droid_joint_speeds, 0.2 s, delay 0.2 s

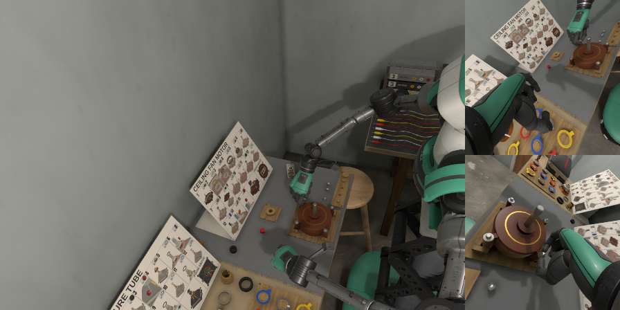R joints 55 33 -82 78 88 -43 -44, 462 -42 56, -1 -1 -100, 21 98 -1, 6, tips 18 32 107, 18 62 108, 7 44 74, -10 40 66, -22 39 60. L joints 73 88 -95 110 107 -36 -25, 400 319 188, -11 -14 -98, -82 58 1, 31, tips 16 -15 107, 16 -78 108, 6 -44 75, -10 -40 66, -22 -39 59. Torso joints 359. Base. Camera 238 836 1235, 37 -62 -70, -91 -39 -13

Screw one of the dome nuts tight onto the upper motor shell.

[-0.01, 0.00, 0.02, 0.00, 0.03, -0.01, -0.06, 0.94, 0.000, 0.000, 0.000, 0.000, 0.000, 0.000, 0.000, 0.000, 0.000, 0.000, 0.000, 0.000, 0.000, 0.000, 0.000, 0.00, 0.00, 0.00, 0.00, 0.00, 0.00, 0.00, 0.67, 0.000, 0.000, 0.000, 0.000, 0.000, 0.000, 0.000, 0.000, 0.000, 0.000, 0.000, 0.000, 0.000, 0.000, 0.000, 0.000, 0.000, 0.000, 0.00]
